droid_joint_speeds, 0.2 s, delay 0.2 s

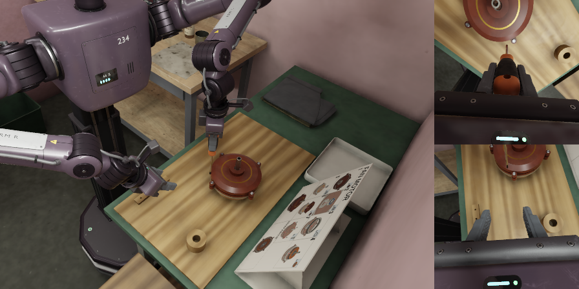R joints 112 55 -125 121 -30 20 71, 420 -56 210, 0 67 -74, 100 0 0, 52. L joints 124 33 -116 116 -72 21 34, 425 122 246, 0 0 -100, 70 -72 0, 32. Torso joints 814. Base. Camera 865 -371 924, -45 53 -72, 70 71 8

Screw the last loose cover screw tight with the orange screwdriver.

[0.00, 0.00, 0.00, 0.00, 0.00, 0.00, 0.00, 0.53, -0.12, -0.07, 0.09, -0.16, -0.10, -0.01, 0.75, 1.00, 0.001, 0.000, 0.000, 0.00]
